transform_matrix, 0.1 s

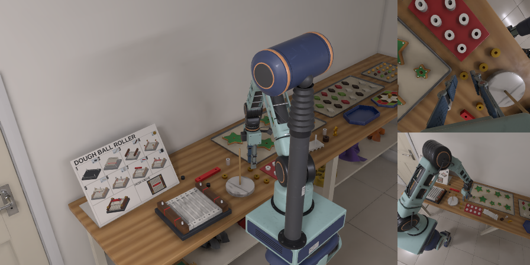R 460 -242 56, 1 0 -100, -87 49 -1, 40. Base. Camera -659 923 1210, 68 -52 -52, -64 -77 -6
matrix: -0.495 -0.869 0.010 0.460 -0.869 0.495 -0.001 -0.242 -0.004 -0.009 -1.000 0.056; gripper: 0.040
base: 0.000 0.000 0.000

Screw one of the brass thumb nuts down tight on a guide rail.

matrix: -0.495 -0.869 0.010 0.461 -0.869 0.495 -0.001 -0.241 -0.004 -0.009 -1.000 0.053
